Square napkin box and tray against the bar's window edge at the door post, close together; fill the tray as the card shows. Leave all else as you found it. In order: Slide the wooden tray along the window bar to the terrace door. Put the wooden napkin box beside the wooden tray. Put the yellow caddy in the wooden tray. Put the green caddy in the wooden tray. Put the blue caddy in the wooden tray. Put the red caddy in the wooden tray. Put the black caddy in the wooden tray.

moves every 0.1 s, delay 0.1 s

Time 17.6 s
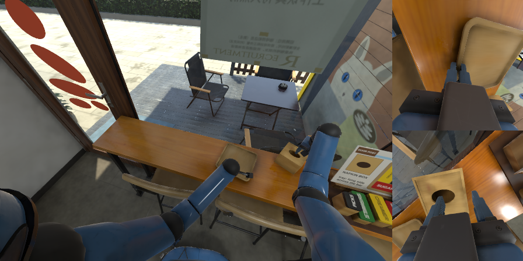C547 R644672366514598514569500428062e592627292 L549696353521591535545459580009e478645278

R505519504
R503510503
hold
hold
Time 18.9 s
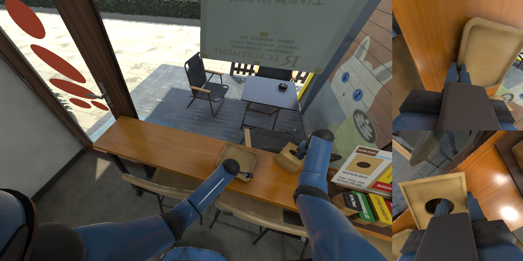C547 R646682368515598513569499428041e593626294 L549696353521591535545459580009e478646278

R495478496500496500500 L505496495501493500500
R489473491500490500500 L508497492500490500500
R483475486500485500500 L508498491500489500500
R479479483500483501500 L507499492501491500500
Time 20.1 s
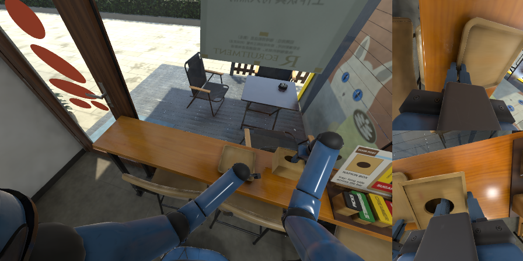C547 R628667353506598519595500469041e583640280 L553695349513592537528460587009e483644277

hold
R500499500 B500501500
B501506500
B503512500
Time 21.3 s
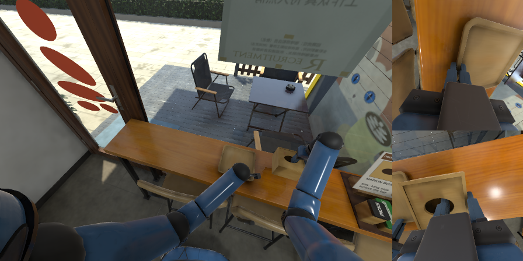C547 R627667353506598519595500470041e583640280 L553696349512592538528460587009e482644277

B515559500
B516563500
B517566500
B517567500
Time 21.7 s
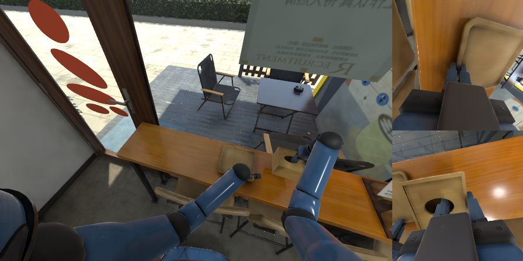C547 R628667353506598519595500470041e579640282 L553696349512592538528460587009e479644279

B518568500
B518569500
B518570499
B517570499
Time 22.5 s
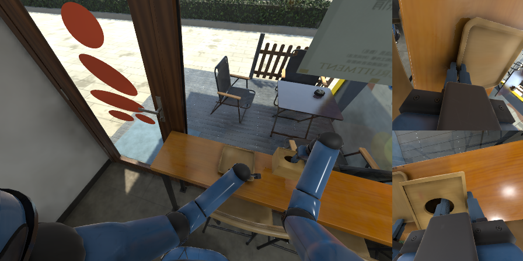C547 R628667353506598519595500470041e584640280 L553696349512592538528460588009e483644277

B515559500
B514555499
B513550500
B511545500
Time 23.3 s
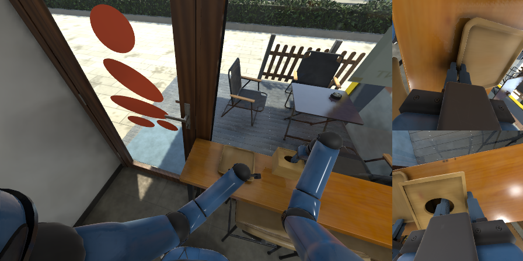C547 R628667353506598519595500470041e584640280 L553696349512592538528460588009e484644277

B504517500
B502511500
hold
hold
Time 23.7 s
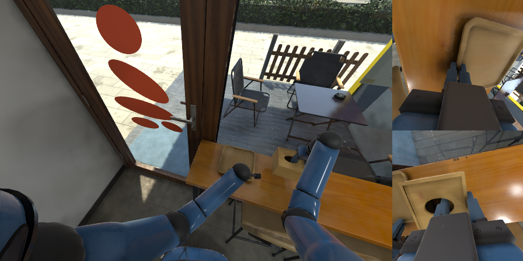C547 R628667353506598519595500470041e584640279 L553696348512592538528460588009e484644277

hold
hold
hold
hold
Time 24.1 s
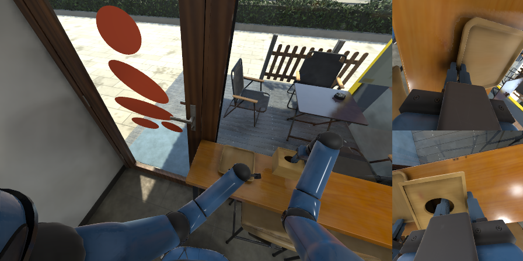C547 R627667353506598519595500470041e582640280 L553696349512592538528460588009e482644278

hold
hold
hold
hold
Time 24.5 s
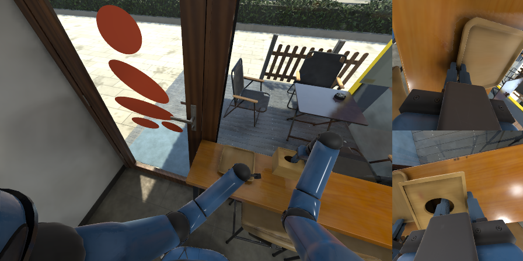C547 R628667353506598519595500470041e583640280 L553696349512592538528461588009e483644277

L501501501502500499500
L501502502503500499500
hold
L500499500
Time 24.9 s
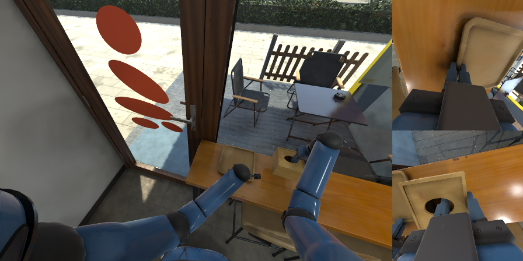C547 R628667353506598519595500470041e583640280 L553696349512591539528459587009e482644277

hold
hold
hold
hold
L499498500
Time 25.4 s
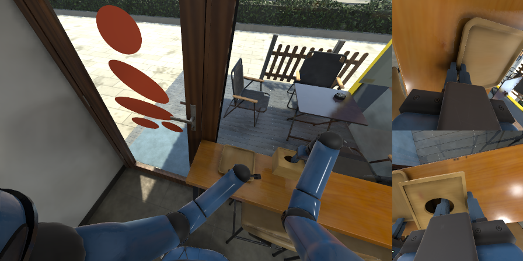C547 R628667353506598519595500470041e583640280 L553697349512591539528459587009e483644277

hold
hold
hold
L500499499501500500510
hold
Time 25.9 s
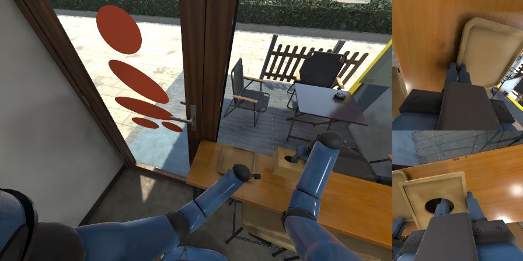C547 R628667353506598519595500470041e583640280 L553696349512591539528459587009e483644277

hold
hold
hold
L499500500
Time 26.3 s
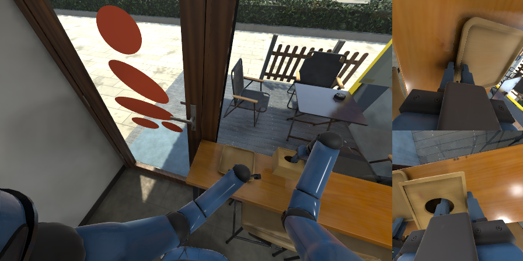C547 R628667353506598519595500470041e583640280 L553696349512591540528458587019e483644277

R493499502 L498495498
R482500507 L495486494499501500500
R470500512 L488478492499504501500
R458500517 L477473494499509504500
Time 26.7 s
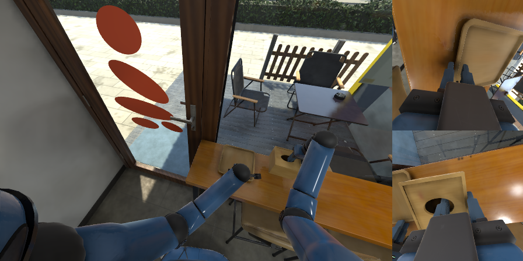C547 R622667355506598519595500470041e581640280 L552692348513591539529459586019e481645276

R451501519 L469473496498513506500
R449502520500499501500 L465475498498515506500
R450502521 L463477499498516506500
R450501521 L463480498498516507500
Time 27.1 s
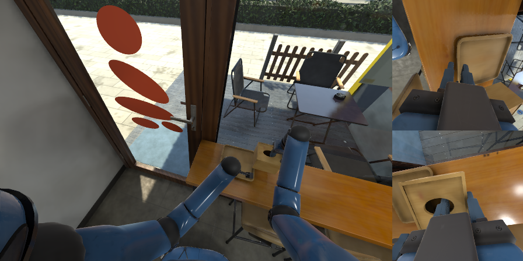C547 R605668362506598519595500470041e573641283 L541682346513593535546463581019e475648274

R450501520 L462483498498515508500
R450501520500499501500 L461485499498515508500
R451502520 L460488499499516507500
R450502521 L458491499499516507500
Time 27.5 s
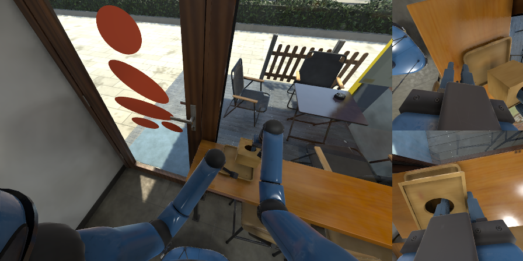C547 R580669373506598518596500471041e565640287 L522673346511595529569471566019e468650273

R449501521500499500500 L458493499499515507500
R450501520 L460495499500515507500
R450501520 L465498499500513506500
R450501520 L474499499500509505500
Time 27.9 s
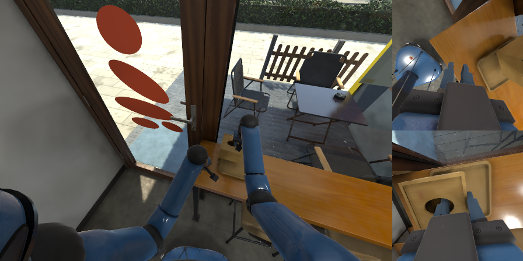C547 R558671382506598518596499471041e556636293 L505671345509596527585479548019e462652270

R451501520 L484500499500505503500
R452502520500499501500 L493500500
R461508518
R475518515
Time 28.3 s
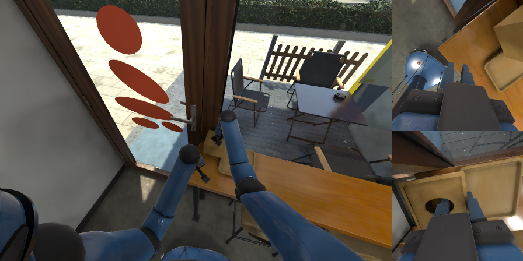C547 R536672391506598518596500472041e546629301 L498671345507596526589482542019e459652269

R489522510
R498519505
R501512502
R501505500
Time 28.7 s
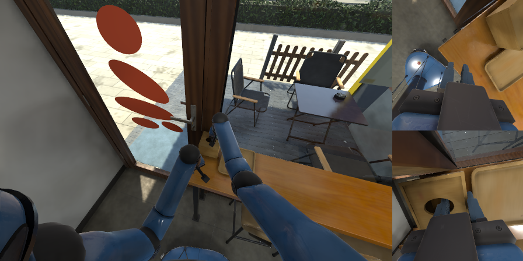C547 R531681394505598518596500472041e543624305 L498671345507596526589482543019e459652269

hold
hold
hold
R501500500500500500519
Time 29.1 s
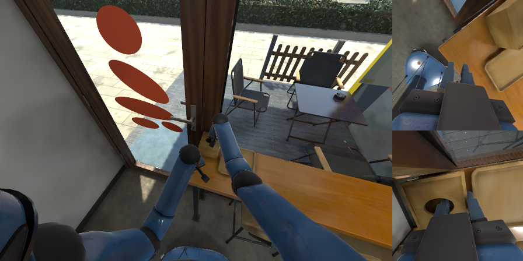C547 R531682395505598518596500472041e543624305 L499671345507596526589482543019e459652269

hold
hold
hold
hold
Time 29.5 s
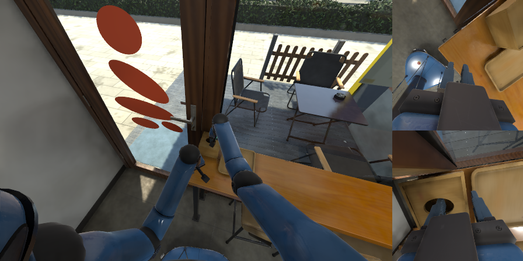C547 R532682395505598518596500472060e543624306 L498671345507596526589482543019e459652269

hold
R499494498
R499482496
R505475494
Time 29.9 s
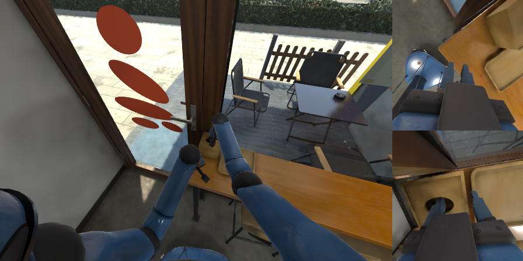C547 R531680394505598518596500472060e543624305 L499671345507596526589482543019e459652269

R517475492500499500500
R531481490500497500500
R543487489499496500500
R549491489499495500500
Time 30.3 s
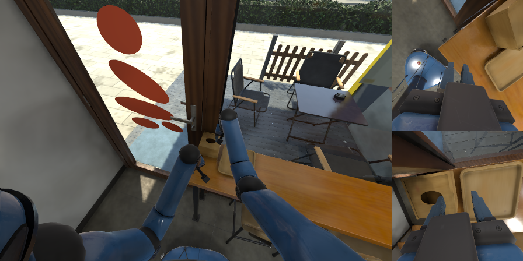C547 R539671391505598519597500474060e547628302 L499671345507596526589482543019e459652269

R551493489499495500500
R551494489499496500500
R550493489499496500500
R550493488499495500500
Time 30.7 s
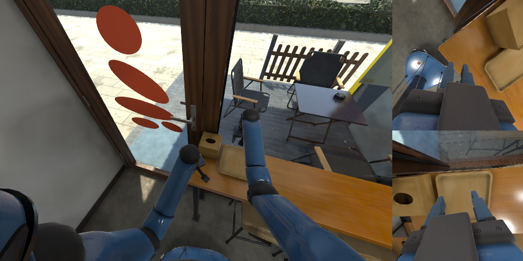C547 R563667386503598518598500482060e557631299 L498671345507596526589482543019e459652269

R550495488499495500500
R550496489499496500500
R551495489499496499500
R551495489500495499500
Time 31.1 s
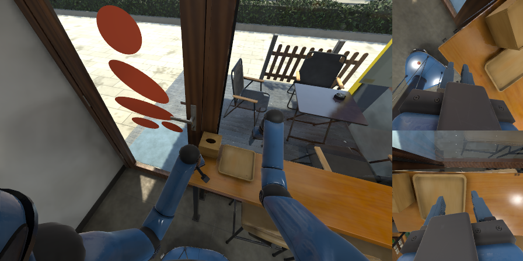C547 R586665381501599517599500489060e567632297 L498671345507596526589482543019e459652269

R550497489500495500500
R550498488499496500500
R551497488499496500500
R551497489499496500500
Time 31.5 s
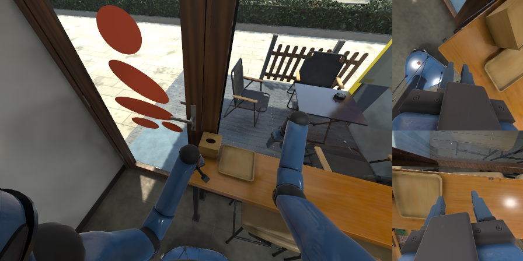C547 R605664377500599516600500496060e578630296 L498671345507596526589482543019e459652269

R549499489499496500500
R542499490500496499500
R531499493500497499500
R519499496
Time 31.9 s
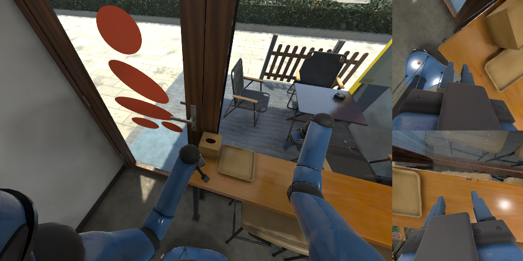C547 R628663372499599515600500503060e588626296 L498671345507596526589482543019e459652269

R507499498
hold
hold
hold
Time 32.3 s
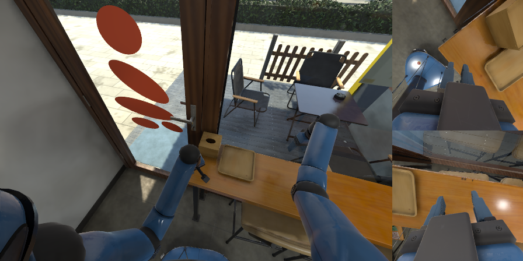C547 R631663371499599515600500503060e591624296 L499671345507596526589482543019e459652269

hold
hold
B500498500
B500495499
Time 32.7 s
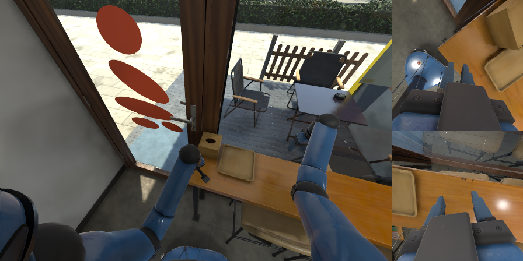C547 R631663371500599515600500503060e591624296 L498671345507596526589482543019e459652269

B499491498
B499488497
B499484496
B499480495
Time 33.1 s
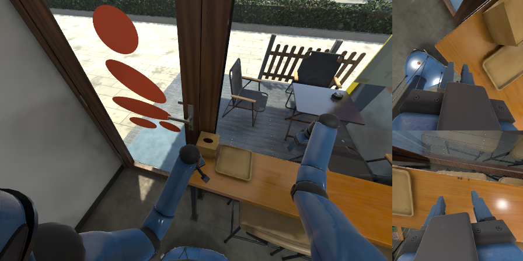C547 R631663371500599515600500503060e591624296 L499671345507596526589482543019e459652269

B498477495
B498474494
B497470493
B497467492
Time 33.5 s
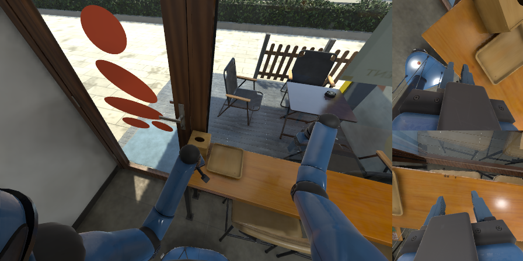C547 R631663371500599515600500503060e589624297 L499671345507596526589482543019e458652269

B497465491
B497462491
B497459490
B497456490
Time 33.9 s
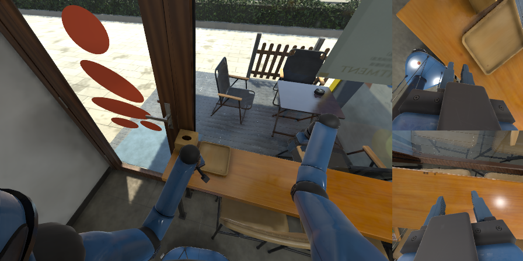C547 R631663371500599515600500503060e589624297 L499671345507596526589482543019e457652269

B496454489
B496452489
B496450488
B496448487
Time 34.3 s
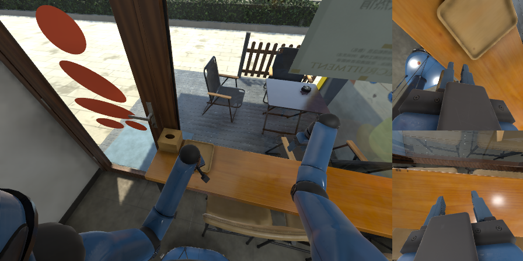C547 R631663371500599515600500503060e588624297 L499671345507596526589482543019e456652269

B495446487
B495445487
B495444487
B496443486
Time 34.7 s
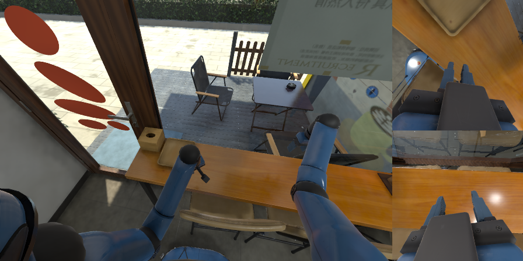C547 R631663371500599515600500503060e591624296 L499671345507596526589482543019e459652269

B495442486
B495442486
B495442487
B495442486
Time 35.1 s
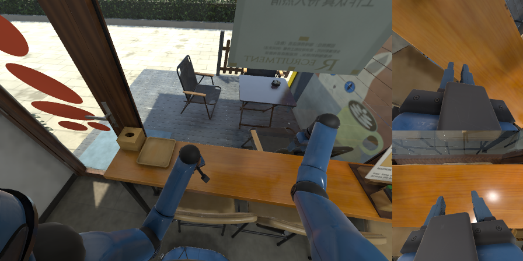C547 R631663371500599515600500503060e587624297 L498671345507596526589482543019e456652269

B495443486
B495443486
B495443487
B495444487
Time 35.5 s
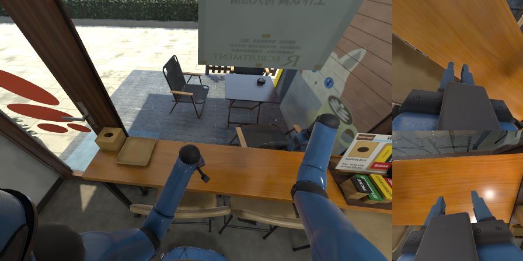C547 R631663371500599515600500503060e587624297 L498671345507596526589482543019e456652269

B496446487
B496447487
B496448488
B496450488
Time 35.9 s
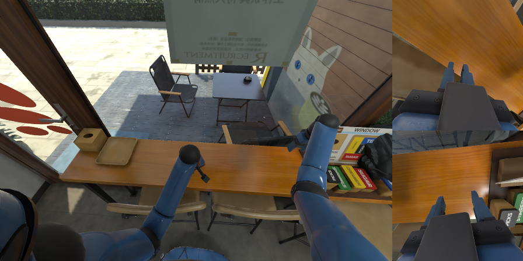C547 R631663371499599515600500503060e591624296 L498671345507596526589482543019e459652269

B496453489
B496455489
B496457490
B497459490
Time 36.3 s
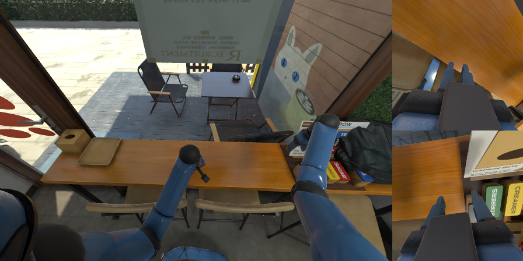C547 R631663371499599515600500503060e588624297 L498671345507596526589482543019e456652269

B497462491
B497465492
B497468492
B498471493
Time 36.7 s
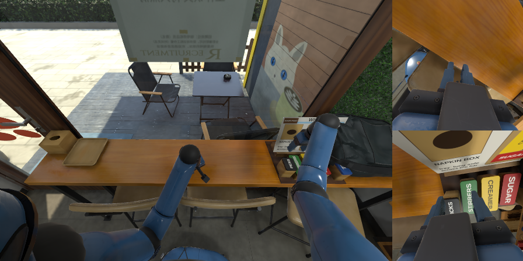C547 R631663371499599515600500503060e588624297 L498671345507596526589482543019e457652269

B498475494
B498478495
B499481495
B499485496
